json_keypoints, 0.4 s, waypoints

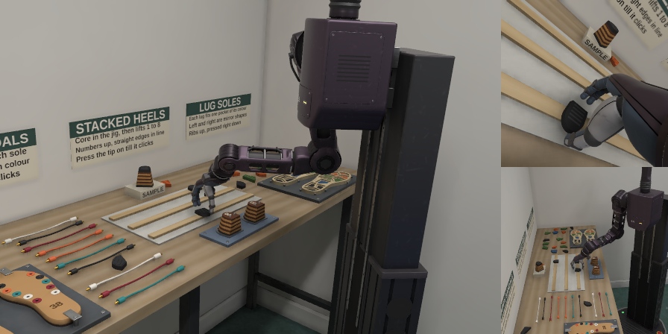R 319 -340 39, 0 0 -100, 58 -81 0, 58, tips 12 4 104, 20 74 105, 5 74 106, -8 34 56, -18 33 50. Base. Camera 363 1028 601, -12 -95 -30, -99 11 5
{"arm": {"points": [319.1, -340.2, 159.0, 296.3, -308.5, 39.1, 341.4, -371.7, 38.9], "thumb": [12.2, 4.0, 104.5], "index": [20.2, 74.1, 105.2], "middle": [5.1, 74.3, 105.7], "ring": [-8.2, 33.8, 55.5], "little": [-17.5, 33.0, 50.1]}, "base": [0.0, 0.0, 0.000]}

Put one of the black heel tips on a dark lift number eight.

{"arm": {"points": [318.9, -339.9, 145.6, 299.5, -312.3, 25.7, 337.9, -367.0, 25.5], "thumb": [12.2, 9.0, 104.5], "index": [20.2, 68.0, 105.2], "middle": [5.0, 69.1, 105.1], "ring": [-8.2, 33.9, 55.0], "little": [-17.8, 33.0, 49.6]}, "base": [0.0, 0.1, 0.000]}
